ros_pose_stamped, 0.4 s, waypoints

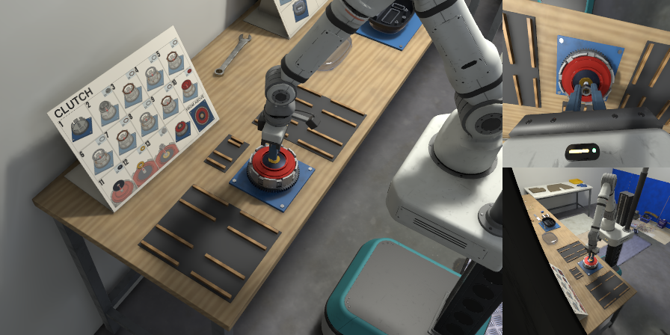R 474 237 104, 1 0 -100, -28 96 0, 18. Base. Camera 43 1013 1118, 34 -53 -77, -83 -56 2
pose: {position: {x: 0.4744, y: 0.2372, z: 0.1036}, orientation: {x: -0.141, y: 0.990, z: 0.001, w: 0.005}}
gripper: {position: 0.0179}
base: {forward: 0.0000, left: 0.0000, turn_left: 0.000}

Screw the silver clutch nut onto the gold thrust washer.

pose: {position: {x: 0.4732, y: 0.2367, z: 0.0937}, orientation: {x: -0.141, y: 0.990, z: 0.001, w: 0.005}}
gripper: {position: 0.0000}
base: {forward: 0.0001, left: 0.0000, turn_left: 0.000}
